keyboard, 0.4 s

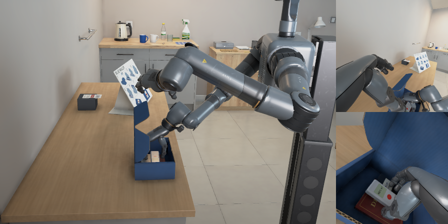R -44 670 1317, -1 100 -1, -99 -1 -10, 53, tips 17 10 123, 27 80 125, 6 80 124, -15 79 121. L -17 310 1094, 18 68 71, 84 26 -47, 87, tips 17 5 124, 28 -98 125, 6 -99 125, -17 -99 121. Base. Camera 1519, 1 34 94, 100 -3 0

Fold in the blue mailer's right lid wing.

R> d8 r38 w4 q1 x3 L> x1
